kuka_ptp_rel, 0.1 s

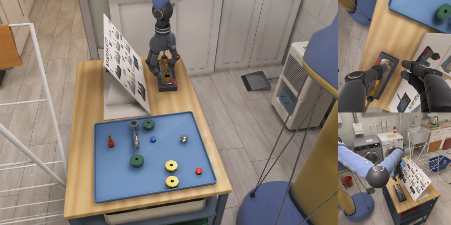R joints 93 75 -106 121 -79 -7 126, 559 -499 119, 0 -1 -100, 99 15 0, 32, tips 0 -28 177, 15 27 178, -15 27 178. Torso joints 824. Camera 881 475 837, -24 -68 -69, -94 34 0

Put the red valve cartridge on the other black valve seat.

PTP_REL {A1 -0.54, A2 -2.28, A3 0.56, A4 0.16, A5 -0.10, A6 -0.09, A7 2.45}
GRIP(32.0)
